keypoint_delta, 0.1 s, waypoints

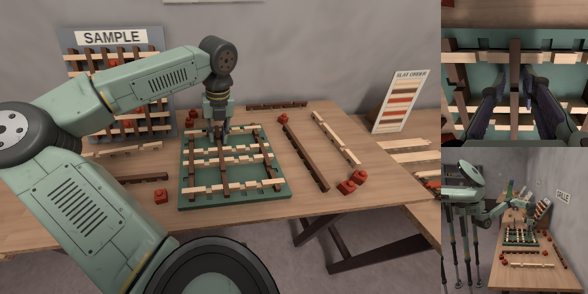R -8 378 401, -1 100 0, 99 1 12, 27. Base. Head -7 47. Camera 416, 0 73 68, 100 0 0

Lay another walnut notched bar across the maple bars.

R499486500502501501502500500 B500500500 E499500
